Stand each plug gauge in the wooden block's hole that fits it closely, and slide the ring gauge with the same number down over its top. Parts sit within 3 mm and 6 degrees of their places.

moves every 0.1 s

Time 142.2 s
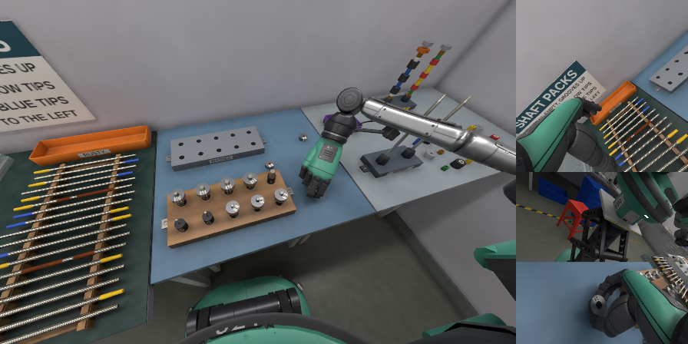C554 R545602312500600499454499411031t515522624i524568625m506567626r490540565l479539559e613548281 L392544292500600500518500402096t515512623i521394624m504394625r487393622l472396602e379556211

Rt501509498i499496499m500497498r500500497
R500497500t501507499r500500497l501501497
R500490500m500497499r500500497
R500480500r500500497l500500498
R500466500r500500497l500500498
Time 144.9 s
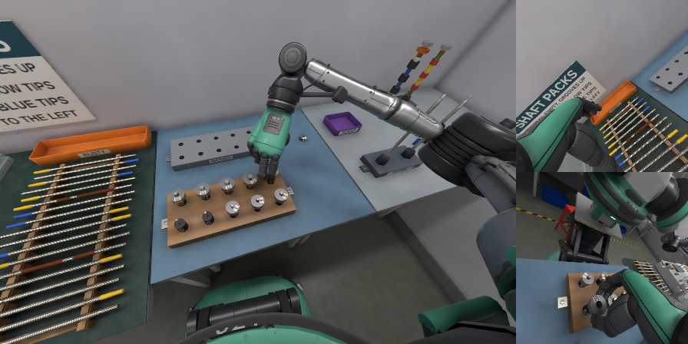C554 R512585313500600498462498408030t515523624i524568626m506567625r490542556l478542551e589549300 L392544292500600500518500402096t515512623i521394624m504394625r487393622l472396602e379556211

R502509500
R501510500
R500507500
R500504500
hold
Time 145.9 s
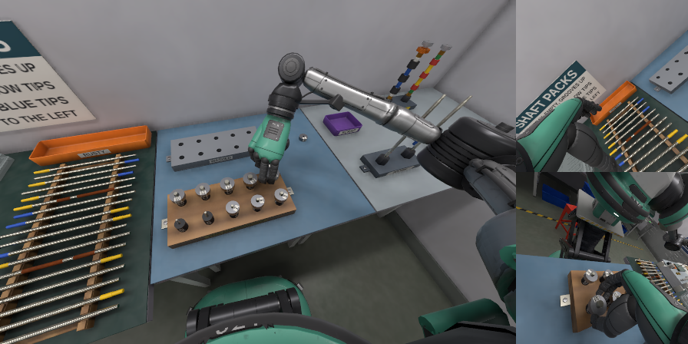C554 R513589314500600498462498408032t515521624i524569626m506568625r490542556l478542551e590551299 L392544292500600500518500402096t515512623i521394624m504394625r487393622l472396602e379556211

R500495500t500499500i500502500m500502500r500499500
R501484501500501500500t500498500i500502500m500502500
R504474506500503500500t500497500i500503500m500503500r500501500e503487502
R513473521501509500500t500492500i500509500m500510500r500499502l500499503
R523479536500515500500t500495500r500499506
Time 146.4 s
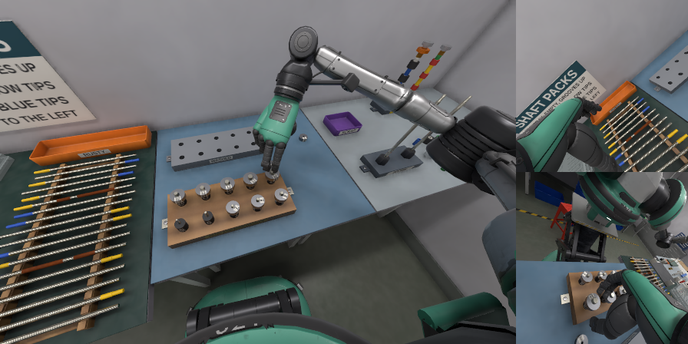C554 R515580318500600498456498410041t514517624i524574626m506573625r490541557l478542552e591547300 L392544292500600500518500402096t515512623i521394624m504394625r487393622l472396602e380556211

R529489545500518500500r500499504l501498506
R531496547500518500500r500500503l500499503
R531499548501518500500r500500502l500500503
R531500548501518499500r500500502l500500502
R531500548501519499500r500500502
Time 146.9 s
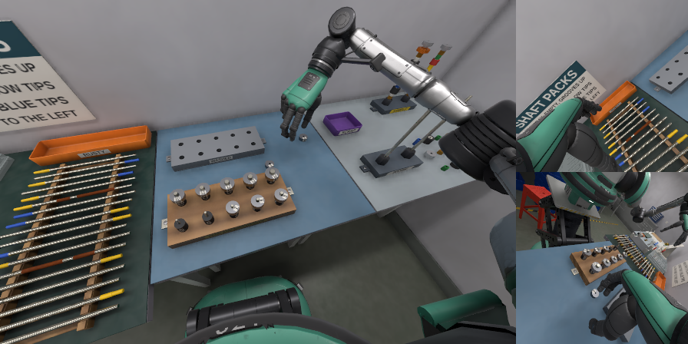C554 R530578342500600498430498429050t514514624i524579626m506579625r490540563l478540557e594544299 L392544292500600500518500402096t515512623i521394624m504394625r487393622l472396602e379556211

R530501548501519500500r500500502e495491505
R529507547502518500500r500500502l501500501
R526517542501517499500r500500502
R517533527501512499500
R508545513l500499501
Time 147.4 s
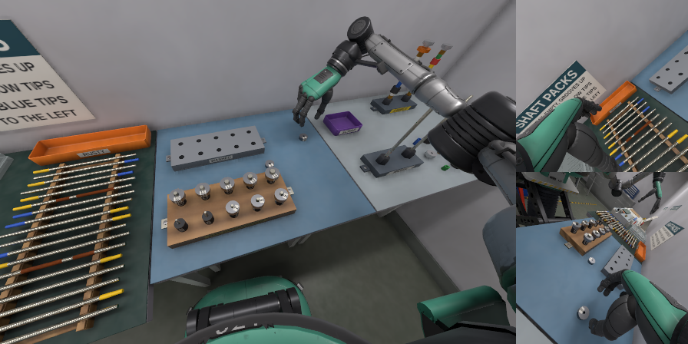C554 R543584363499600498412498453050t514514624i524579626m506579625r490540565l479540559e589542301 L392544292500600500518500402096t515512623i521394624m504394625r487393622l472396602e379556211

R502544503501501499500
R500533500
R499518500
hold
hold
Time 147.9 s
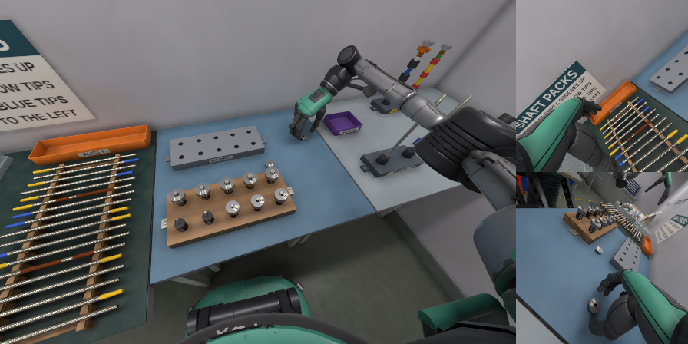C554 R544599364500600499411499454050t514514624i524579626m506579625r490540566l478539560e587548301 L392544292500600500518500402096t515512623i521394624m504394625r487393622l472396602e379556211

hold
R500507500t501506500i500494500m500494500
R500514500t501511500i500488500m500489500
R500512499t500512500i500487500m500488500
Rt500511500i500487499m500488500
Rt500509500i500492499m500495500
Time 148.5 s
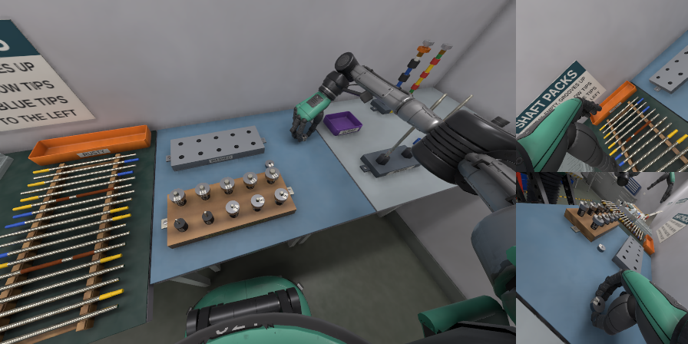C554 R544602364500600499411499454024t515527624i524566626m506566626r490540566l478539560e587549301 L392544292500600500518500402096t515512623i521394624m504394625r487393622l472396602e379556211

Rt500498500i499498500m500495500
Rt501503499i499497499m500498499
Rt501508497i499494498m500496498r500501498l501501498
Rt501513497i499493498r500500497
R500498500r500500497l501500497
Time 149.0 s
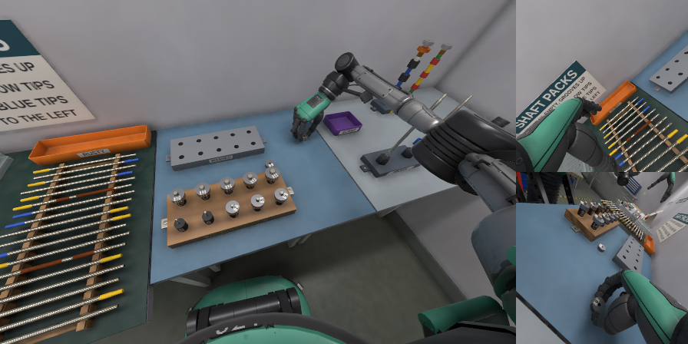C554 R544603364500600499411499454022t515527624i524564625m507563625r490541564l479540558e587549301 L392544292500600500518500402096t515512623i521394624m504394625r487393622l472396602e379556211

R500491500m499495498r500500497l500500497
R500482500i499493498r500500497
R500469500r500500497l500500498e505486501
R499458499r500500497l500501498e506481501
R498451497
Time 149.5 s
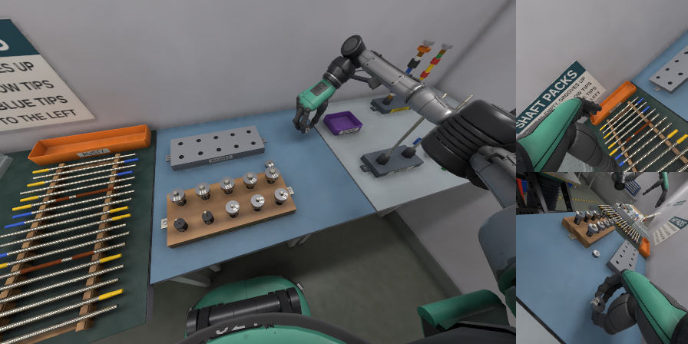C554 R544591364500600499411499454021t515527624i524564626m506563625r490540559l479540554e589544301 L392544291500600500518500402096t515512623i521394624m504394625r487393622l472396602e379556211

R494452492t501512497r500501498l500501498
R484464481
R473479469
R466492462r500501498l500501498
R465498460e515504490
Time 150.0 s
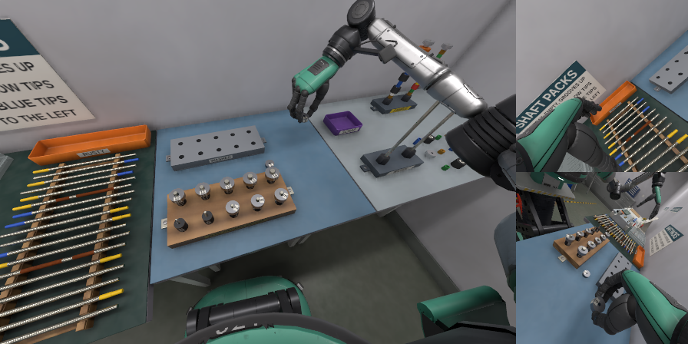C554 R534575353500600499411500454021t515527624i524564626m506563625r490541557l478541552e595542298 L392544292500600500518500402096t515512623i521394624m504394625r487393622l472396602e379556211

R465500459499500501500e512503491
R465500459r499502499e509504493
R465500459e505504496
R465501459
R465500460
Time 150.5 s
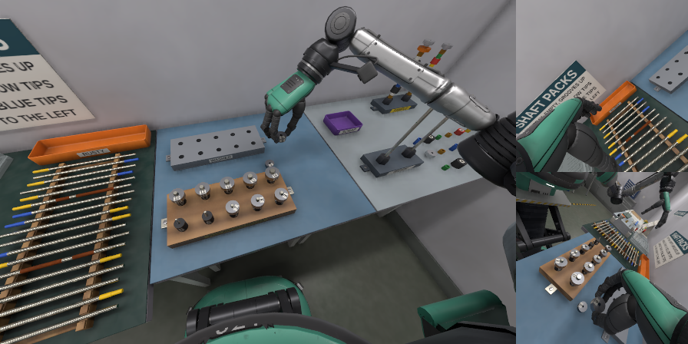C554 R516575331500600499411500454021t515527624i524564626m506563625r490543555l478542551e599543295 L392544291500600500518500402096t515512623i521394624m504394625r487393622l472396602e379556211

R465501460
R464500459
R465500459
R465500460e488500507
R465500460499500501500
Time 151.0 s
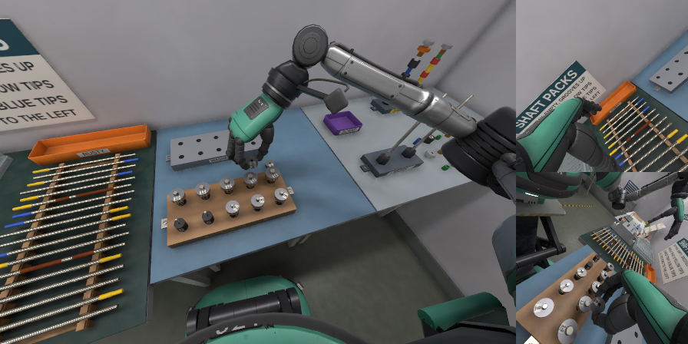C554 R498576310500600498411499454021t515527624i524564626m506563625r490543555l478542551e595545298 L392544292500600500518500402096t515512623i521394624m504394625r487393622l472396602e379556211

R465499459
R466500459
R466502461
R469506464
R477512473e482503507
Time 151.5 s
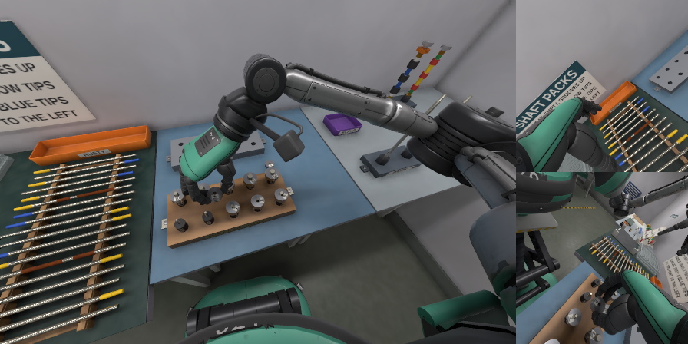C554 R481577290500600498411499454021t515527624i524564626m506563625r490543555l478542551e583547303 L392544292500600500518500402096t515512623i521394624m504394625r487393622l472396602e379556211

R487515484
R495511494
R499504498
hold
hold
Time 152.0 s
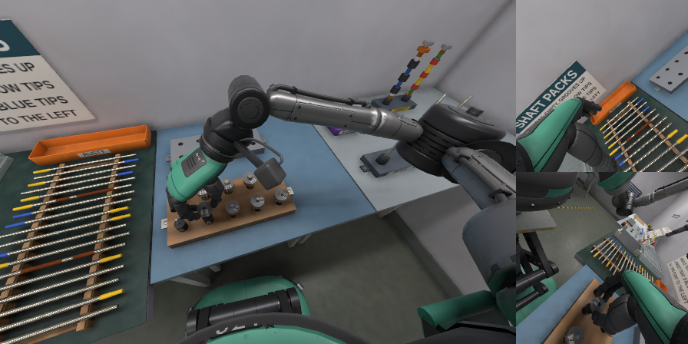C554 R477581285499600498411498454021t515527624i524564626m506563625r490543555l478542551e580548304 L392544292500600500518500402096t515512623i521394624m504394625r487393622l472396602e379556211

R499502500
R499505500
R498508501
R498508501
R499505500
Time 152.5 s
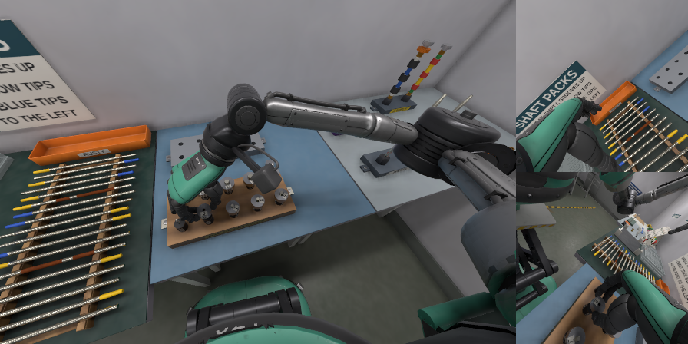C554 R476584285499600498411498454021t515527624i524564626m506563625r490543555l478542551e580550304 L392544292500600500518500402096t515512623i521394624m504394625r487393622l472396602e379556211

R500502500
R500500500
hold
hold
R501504500
R501509499
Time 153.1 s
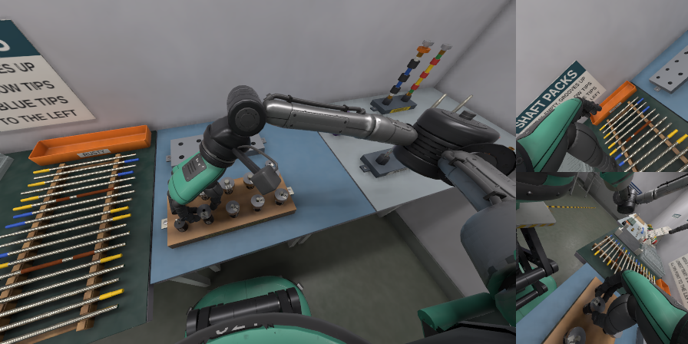C554 R476585285499600498411498454021t515527624i524564626m506563625r490543555l478542551e580550304 L392544292500600500518500402096t515512623i521394624m504394625r487393622l472396602e379556211

R501510499
R501507500
R500504500
hold
hold
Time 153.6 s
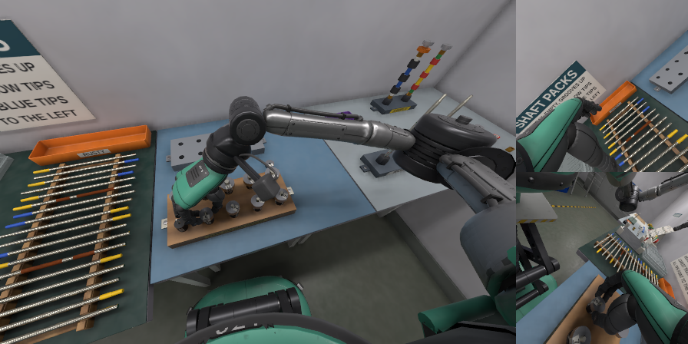C554 R477589285499600498411498454021t515527624i524564626m506563625r490543555l478542551e580552303 L392544292500600500518500402096t515512623i521394624m504394625r487393622l472396602e379556211

Rt500512497m501496499
Rt500509498i499494499m501497499
R501499500t500503500i500498500m500499500
Rt501499500i500501500m499500500
R500498500t501499500m499501500
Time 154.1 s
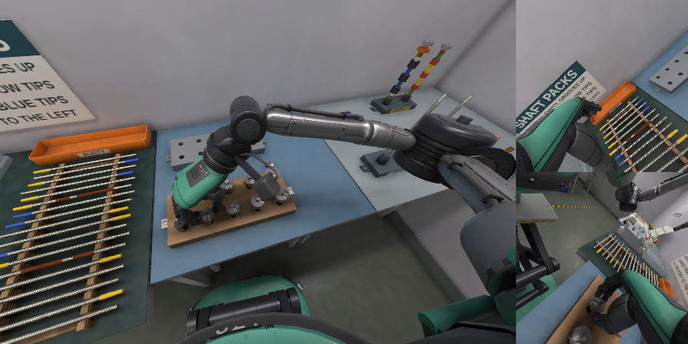C554 R477588285499600498411498454023t514526625i525564626m506564626r490543555l478542551e580552303 L392544292500600500518500402096t515512623i521394624m504394625r487393622l472396602e379556211

R500496500t501498500i500502500m500502500
R501485502t500498500i500503500m500503500
R504473506t500495500i500507500m500506500r500499501l500499501
R515472519t500490500i499511500m500511500r500499502
R527479532t500492500i499510500m500510500r500498506l501498505
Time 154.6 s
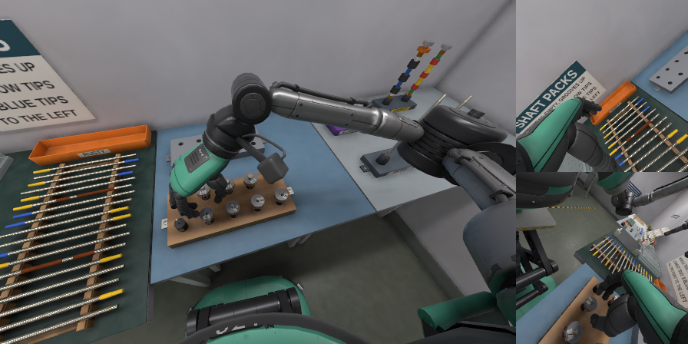C554 R478581287499600498412498453033t515522625i525571626m506570626r490543556l478541551e582548303 L392544292500600500518500402096t515512623i521394624m504394625r487393622l472396602e379556211

R534489542r500499504l501499504
R536496544500500499500r500499506l501499506e524493490
R536500545r500499505
R535499545r500499504l501499503
R536500544r500500502
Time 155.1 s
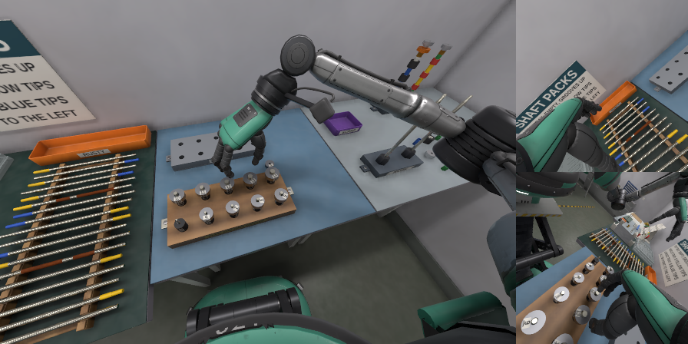C554 R497577312499600498411498454048t515515625i524579626m506578626r490540565l479539559e594546298 L392544292500600500518500402096t515512623i521394624m504394625r487393622l472396602e379556211

R536501544r500500501l500500501
R534508543501500499500
R531517539
R520532525e504506496
R509544511e502511496
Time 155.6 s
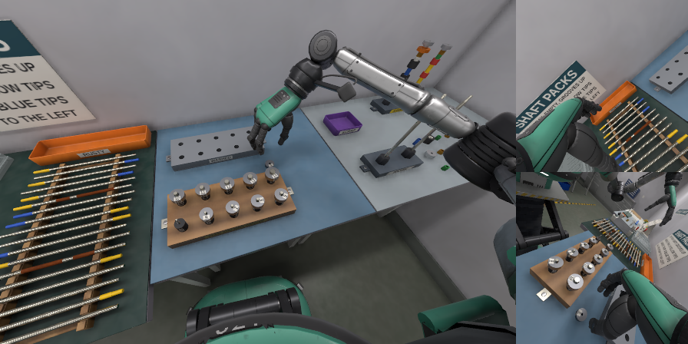C554 R512582331499600498411499454048t515515625i524579626m506578626r490540566l478539560e597547296 L392544292500600500518500402096t515512623i521394624m504394625r487393622l472396602e379556211

R503543502e501513496
R501533500e500511496
R500517499
R499506499
hold
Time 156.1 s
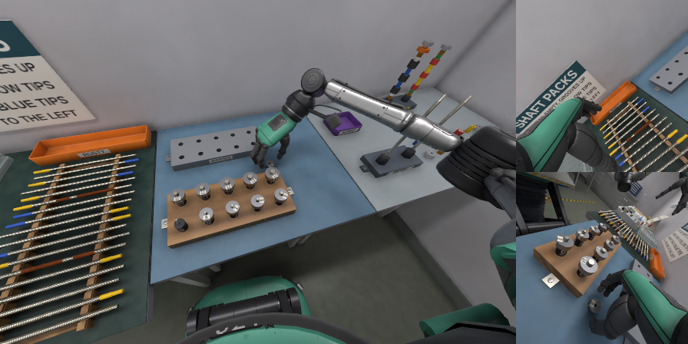C554 R513599332500600499411499454048t515515625i524579626m506578626r490540566l478539560e597552294 L392544292500600500518500402096t515512623i521394624m504394625r487393622l472396602e379556211

hold
R500507500t500503500i500496500m500496500
R500513500t500509500i500490500m500491500
R500511500t500512500i500486500m500487500
R500504500t500512500i500486500m500487500
